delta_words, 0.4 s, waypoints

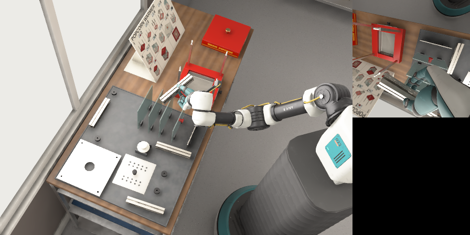R 120 1285 912, -59 26 77, 33 94 -7, 20, tips 15 29 124, 24 64 126, 7 65 125, -10 42 56, -22 42 51. Base. Camera 1583, 7 86 51, 100 -8 0

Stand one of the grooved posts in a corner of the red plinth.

R right 6 up 33 away 50 tipaway 21 ccw 12 tipright 8 close 15t504524492i498486495m499489496r500500500l500500500 B500500500
